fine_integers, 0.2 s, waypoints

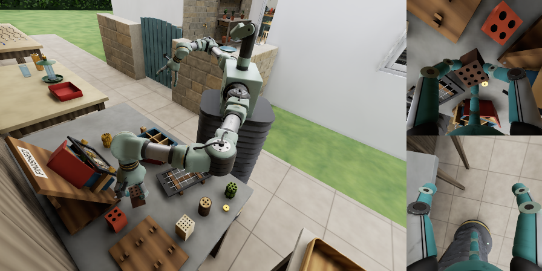R 492 -316 198, 46 -10 -88, -73 -60 -31, 142, tips 0 -82 147, 71 41 147, -71 41 147. L 401 578 111, 0 0 -100, 84 54 0, 46, tips 0 26 145, 31 -16 146, -29 -15 146. Base. Camera 179 963 738, -1 -78 -63, -99 -8 11
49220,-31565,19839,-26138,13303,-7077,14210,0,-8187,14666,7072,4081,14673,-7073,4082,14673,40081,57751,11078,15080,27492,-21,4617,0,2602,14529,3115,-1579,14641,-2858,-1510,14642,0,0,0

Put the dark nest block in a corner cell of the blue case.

49193,-31661,19824,-26130,13302,-7065,14210,0,-8180,14669,7068,4079,14675,-7068,4079,14675,41497,52853,16078,17872,25767,-51,3196,0,1370,14032,715,-679,13741,-458,-610,13742,3,-2,-3
